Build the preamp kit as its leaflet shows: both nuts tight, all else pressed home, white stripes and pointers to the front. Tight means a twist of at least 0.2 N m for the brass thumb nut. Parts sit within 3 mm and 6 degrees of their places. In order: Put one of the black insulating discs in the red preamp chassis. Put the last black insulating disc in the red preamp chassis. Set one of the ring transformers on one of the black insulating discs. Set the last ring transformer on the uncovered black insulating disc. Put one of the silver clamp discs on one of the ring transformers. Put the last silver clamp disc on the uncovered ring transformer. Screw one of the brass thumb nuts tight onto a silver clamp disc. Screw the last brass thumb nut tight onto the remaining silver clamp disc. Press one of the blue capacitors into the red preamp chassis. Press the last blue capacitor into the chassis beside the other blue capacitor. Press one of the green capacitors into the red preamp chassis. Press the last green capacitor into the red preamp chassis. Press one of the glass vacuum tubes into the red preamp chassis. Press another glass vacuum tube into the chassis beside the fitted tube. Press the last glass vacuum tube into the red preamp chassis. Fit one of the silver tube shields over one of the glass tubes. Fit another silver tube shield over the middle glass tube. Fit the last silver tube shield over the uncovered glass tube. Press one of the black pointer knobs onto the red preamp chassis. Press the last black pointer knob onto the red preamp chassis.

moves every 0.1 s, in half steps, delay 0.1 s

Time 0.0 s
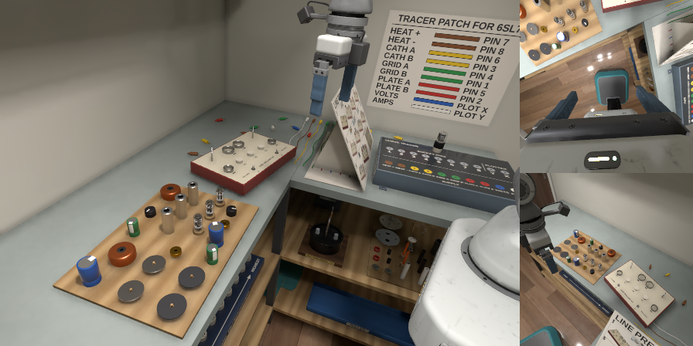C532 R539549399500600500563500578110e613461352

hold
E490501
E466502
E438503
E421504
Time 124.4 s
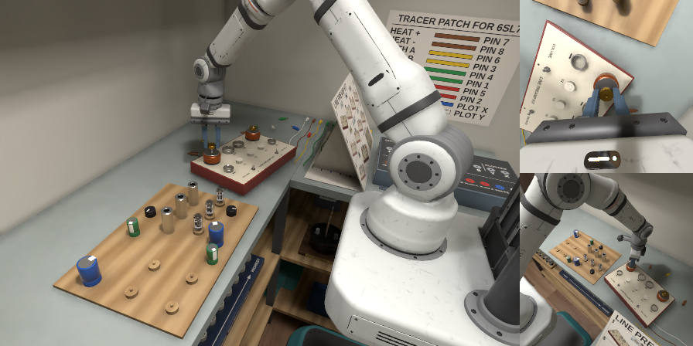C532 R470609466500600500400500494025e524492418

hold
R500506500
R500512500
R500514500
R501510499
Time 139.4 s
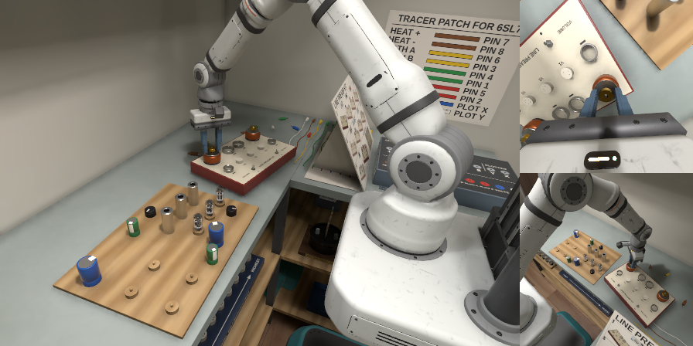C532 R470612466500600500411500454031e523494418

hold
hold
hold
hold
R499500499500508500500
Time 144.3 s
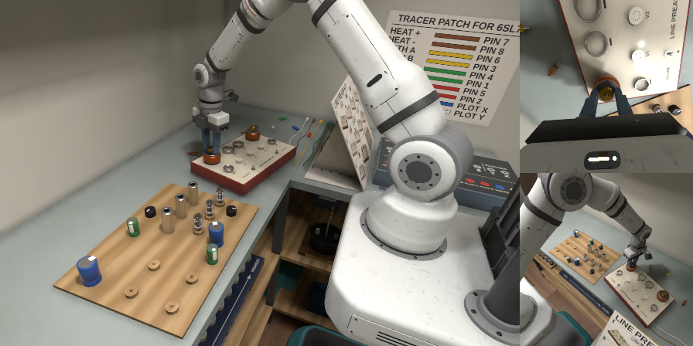C532 R470612466500600501583500444031e523494418

R500500500499390499500
R500500500499390501500
R500500500499388501500
R500500500500388500500
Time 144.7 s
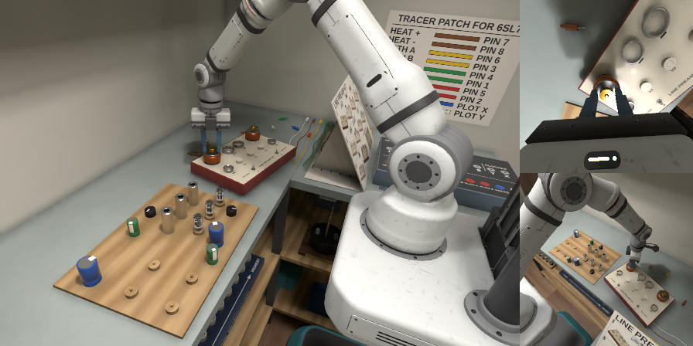C532 R470613466500600500597500523031e523494418

R500500500500390500500
R500500500500390500500
R500498500500390500500
R500498500500388500500
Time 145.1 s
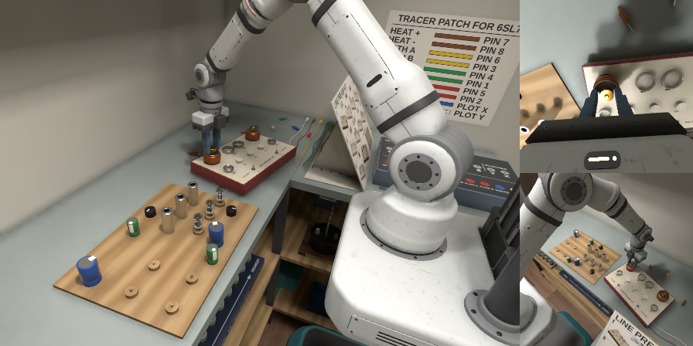C532 R470613466500600500549500587031e523494419

R500500500500388500500
R501500499500390500500
R500500500500390500500
R500498500500390500500
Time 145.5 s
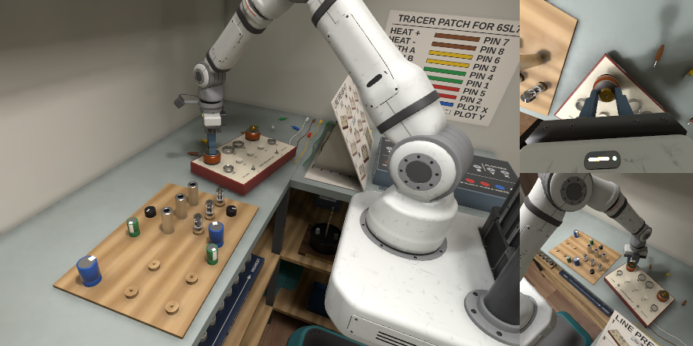C532 R470613466500600500468500595031e523494418

R500500500499390501500
R500500500499388501500
R500500500500388500500
R500500500500390500500
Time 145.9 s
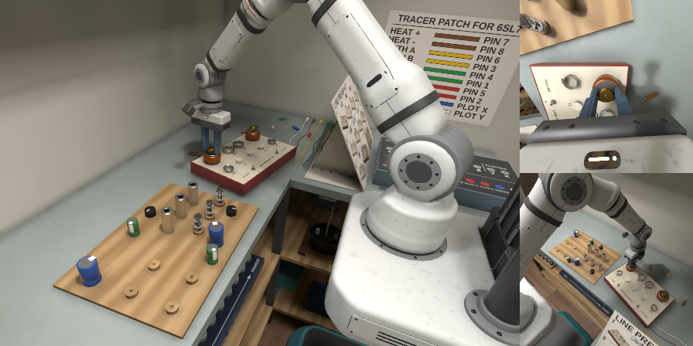C532 R470613466500600500408500540031e523494419

R500500500500390500500
R501498501500396500500
R501498499500426500500
R501500499499462501500
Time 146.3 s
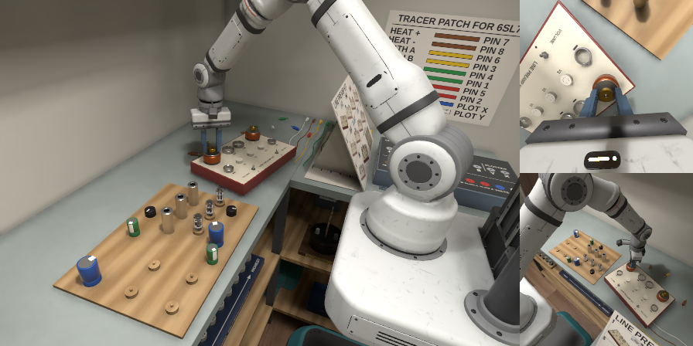C532 R470612466500600500407500464031e523494419

R500500500499486501500
R500500500500496500500
hold
R500500500500500500486
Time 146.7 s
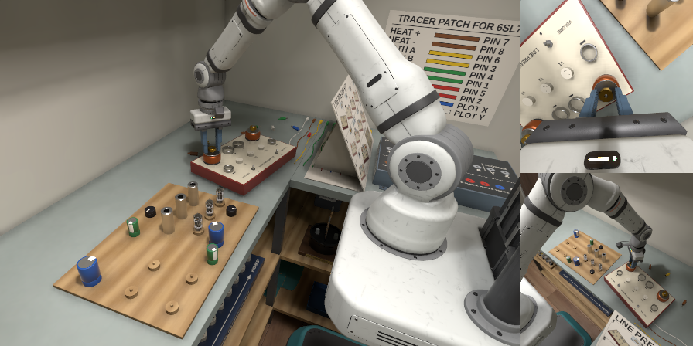C532 R470613466500600500411500454031e523494419

hold
hold
hold
hold
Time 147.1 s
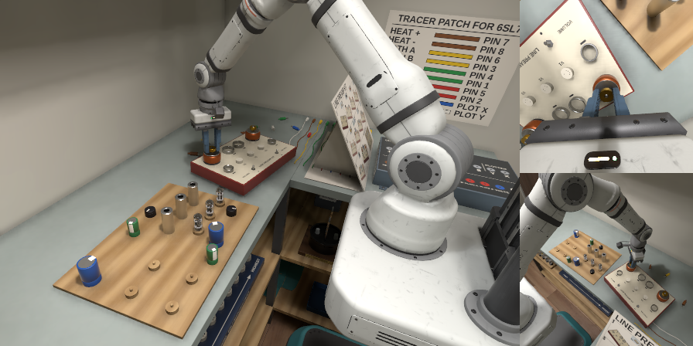C532 R470613466500600500411500454024e523494419

hold
R499498499500508500500
R499498499500546500490
R499498499500588500500
R499498499500608500500
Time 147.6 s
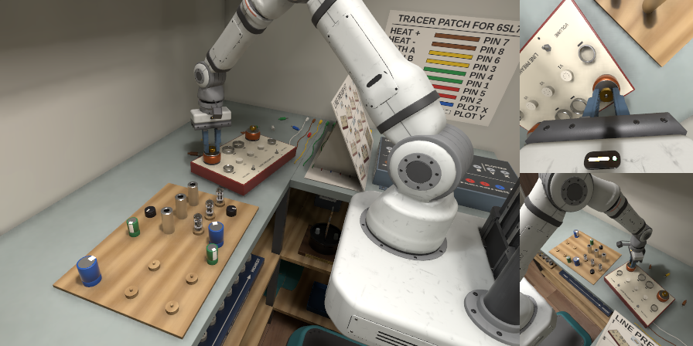C532 R470613466500600500406500467024e523494419

R499498499501612499500
R499498499501612499500
R499498499501612499500
R499498499500612500500
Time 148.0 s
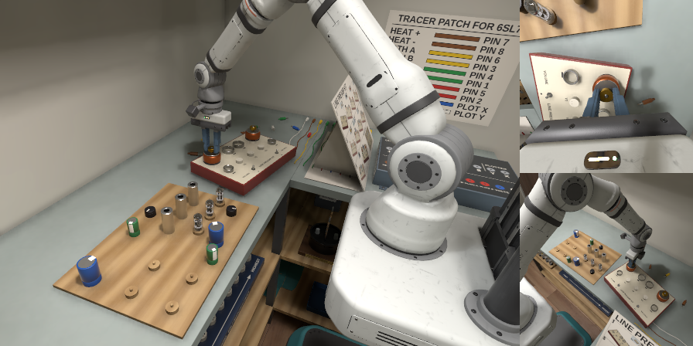C532 R470613466500600500411500546023e523494419

R499498499500612500500
R499498499500612500500
R499498499500612500500
R499498499500612500500
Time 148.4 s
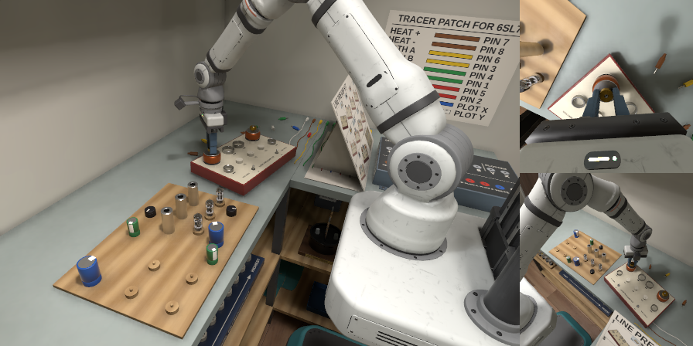C532 R470613466500600500474500597023e523494419

R499498499500612500500
R499498499500614500500
R500498497500614500500
R500498497501612499500
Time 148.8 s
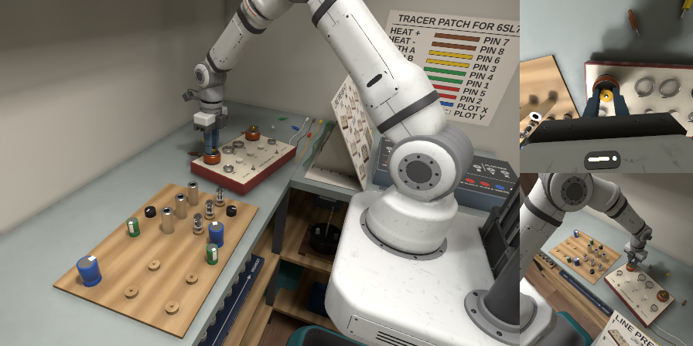C532 R470613466500600500554500584023e523494419

R500498497501612499500
R500498497500612500500
R500498497500612500500
R500498497500612500500
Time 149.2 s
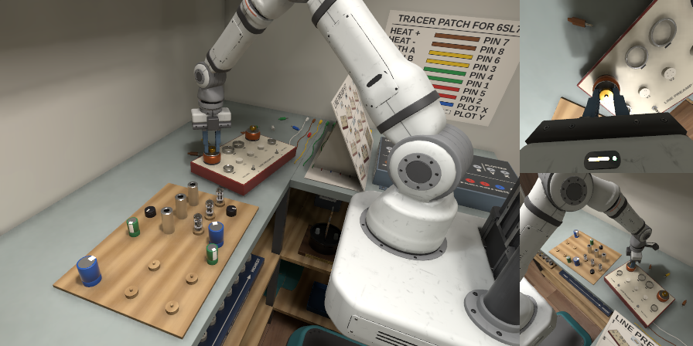C532 R470613466500600500599500516023e523494418

R500498497500612500500
R499498499500612500500
R499498499500612500500
R499498499500612500500
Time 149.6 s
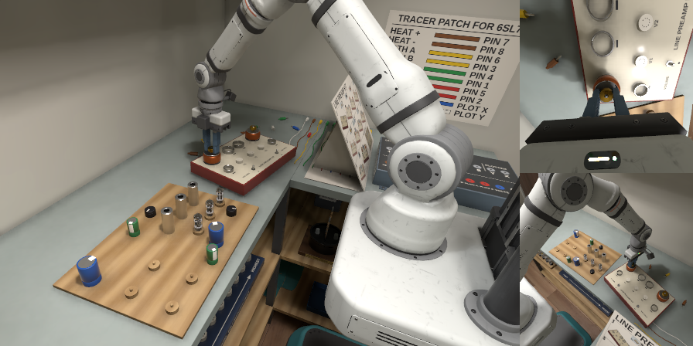C532 R470613466500600500579500438023e523494419

R499498499500612500500
R499498499500612500500
R499498499500606500500
R499498499500576500500
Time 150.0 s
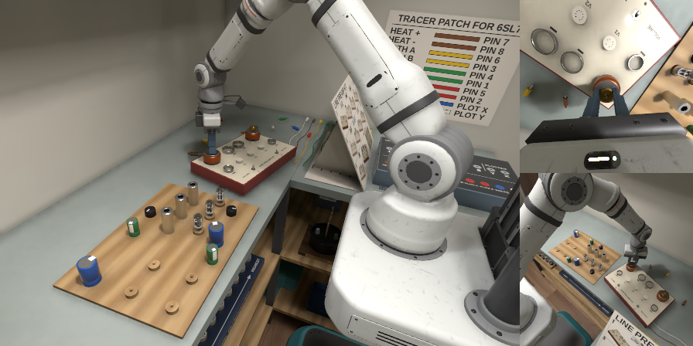C532 R470613466500600500507500400023e523494419

R499498499500542500500
hold
hold
R499498499500502500500
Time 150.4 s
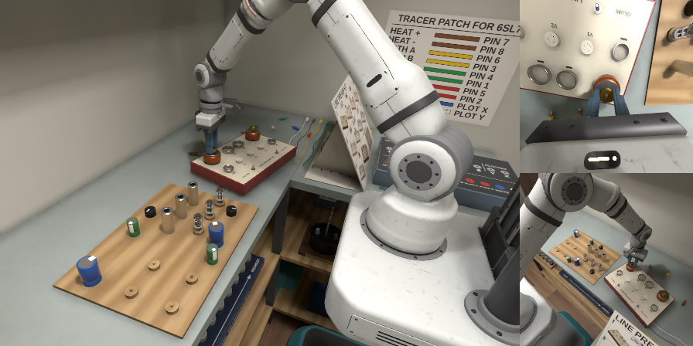C532 R470613466500600500471500404023e523494419

hold
hold
R499498499500500500510
R499498499500500500508
hold
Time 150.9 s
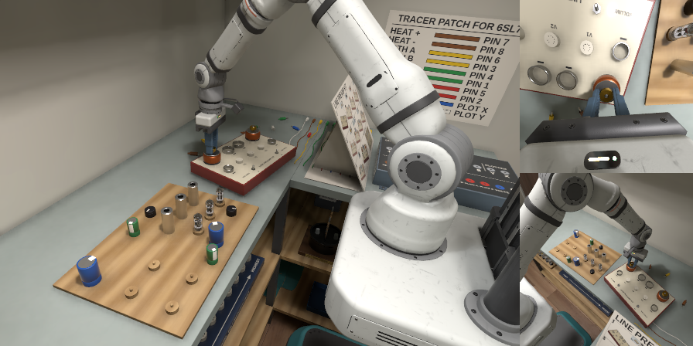C532 R470613466500600500470500405023e523494419

hold
R500500500500492500500
R501500501500454500500
R501500499500412500500
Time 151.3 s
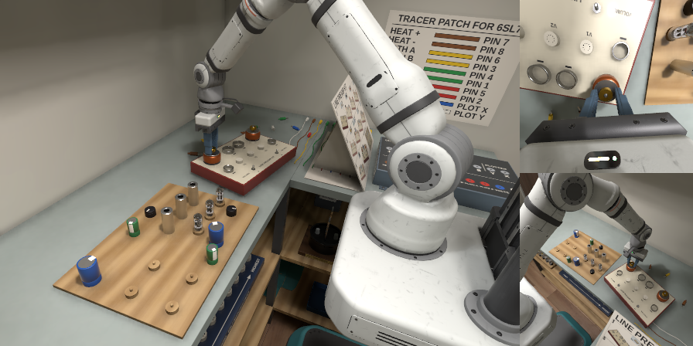C532 R470613466500600500472500404031e523494418

R501500499500394500500
R500500500500390500500
R500500500500388500500
R500500500500388500500
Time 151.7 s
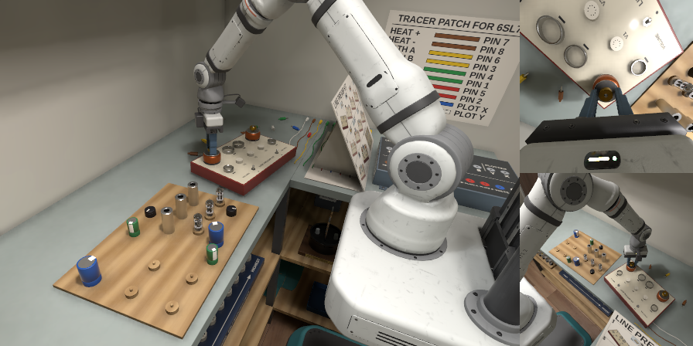C532 R470613466500600500543500410031e523494418

R500498500500390500500
R501498501500390500500
R501500501499390499500
R501500499499390499500
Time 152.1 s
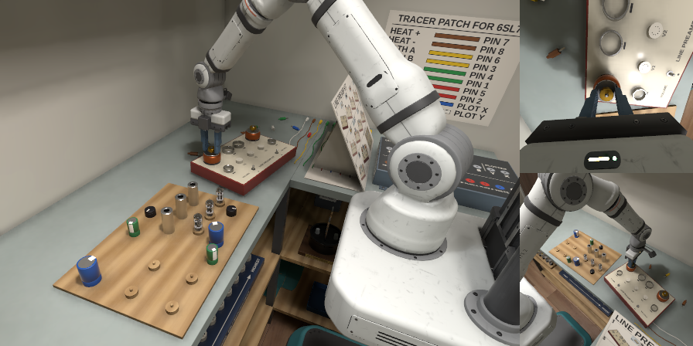C532 R470613466500600501596500471031e523494418

R500500500499388501500
R500498500499388501500
R500500500500390500500
R500500500500390500500
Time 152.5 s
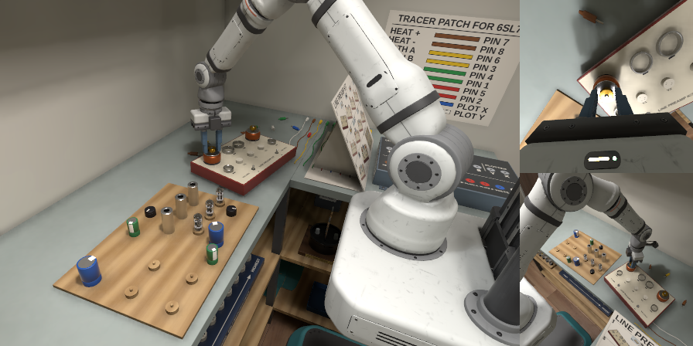C532 R470613466500600500585500552031e523494419

R500500500500390500500
R500498500500390500500
R500500500500388500500
R500500500500388500500
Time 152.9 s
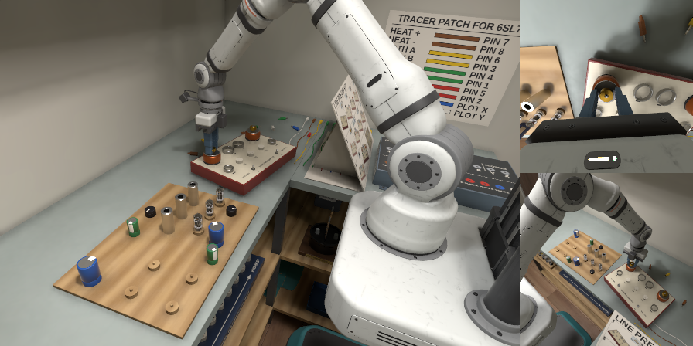C532 R470613466500600500520500598031e523494419

R500500500500390500500
R501498499500390500500
R501498499499390501500
R500500500499390501500
